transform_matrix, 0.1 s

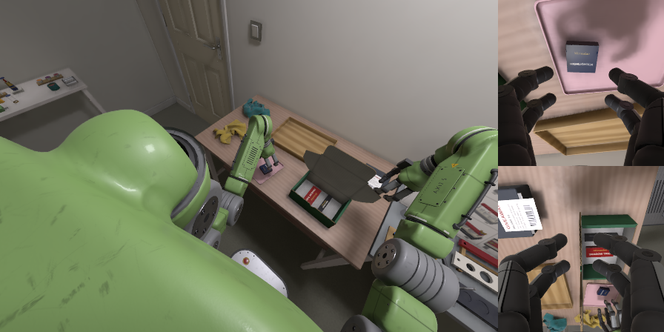R 592 -135 238, 1 14 -99, -100 5 -1, 29, tips 18 -23 147, 18 22 146, -18 22 146, -18 -22 146. L 508 301 93, 21 -8 -97, 32 95 -1, 63, tips 18 40 147, 18 -40 146, -18 -40 147, -18 40 147. Base. Camera 87 48 760, 42 37 -83, 66 -75 0
right matrix: -0.050 -0.999 0.014 0.592 -0.989 0.051 0.141 -0.135 -0.142 -0.007 -0.990 0.238; gripper: 0.029; thumb: 0.018 -0.023 0.147; index: 0.018 0.022 0.146; middle: -0.018 0.022 0.146; ring: -0.018 -0.022 0.146
left matrix: -0.925 0.317 0.212 0.508 0.308 0.948 -0.076 0.301 -0.225 -0.005 -0.974 0.093; gripper: 0.063; thumb: 0.018 0.040 0.147; index: 0.018 -0.040 0.146; middle: -0.018 -0.040 0.147; ring: -0.018 0.040 0.147
base: 0.000 0.000 0.000

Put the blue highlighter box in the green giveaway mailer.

right matrix: -0.050 -0.999 0.014 0.592 -0.989 0.051 0.142 -0.135 -0.143 -0.007 -0.990 0.238; gripper: 0.030; index: 0.018 0.023 0.147; middle: -0.018 0.023 0.147; ring: -0.018 -0.023 0.147
left matrix: -0.925 0.317 0.212 0.508 0.307 0.949 -0.076 0.301 -0.225 -0.006 -0.974 0.087; gripper: 0.064; index: 0.018 -0.041 0.146
